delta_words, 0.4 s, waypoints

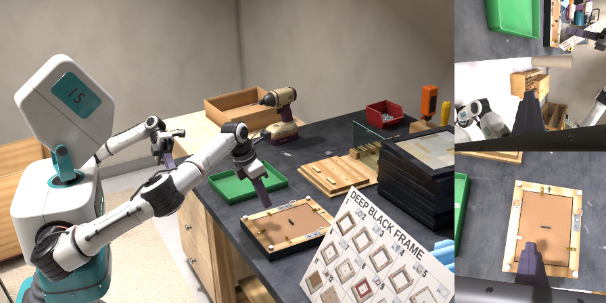R 46 852 1351, 30 95 8, 37 -3 -93, 0. L -253 883 1593, 31 43 -85, 29 -89 -35, 0. Base. Camera 1872, -4 45 89, 100 8 0

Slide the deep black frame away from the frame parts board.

R right 68 down 6 near 10 tipaway 4 ccw 2 tipright 5 open 1 L right 25 down 34 near 37 tipnear 5 ccw 5 B500500500
